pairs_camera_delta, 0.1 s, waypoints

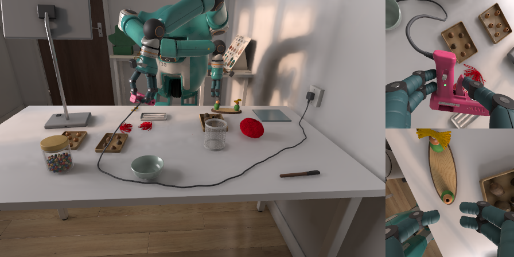R 119 -165 1198, 0 91 41, -18 41 -89, 27, tips 0 -23 130, 12 22 130, -12 22 131. L -194 -118 865, -27 91 31, -82 -39 42, 37, tips 0 27 146, 12 -27 147, -12 -27 147. Base. Camera 452, 3 -90 -43

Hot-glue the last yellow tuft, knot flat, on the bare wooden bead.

R: position x=+4 y=+2 z=-8 rotation rx=-1.5 ry=+8.1 rz=-1.9 grip=+22 thumb thumb_x=+0 thumb_y=-12 thumb_z=+2 index index_x=+0 index_y=+11 index_z=+2 middle middle_x=+0 middle_y=+12 middle_z=+2 | L: position x=-1 y=-1 z=+1 rotation rx=+0.1 ry=+0.0 rz=+0.0 grip=-16 thumb thumb_x=+0 thumb_y=-9 thumb_z=-2 index index_x=+0 index_y=+7 index_z=-1 middle middle_x=+0 middle_y=+7 middle_z=-3 | base forward=+0 left=+0 turn_left=+0.0
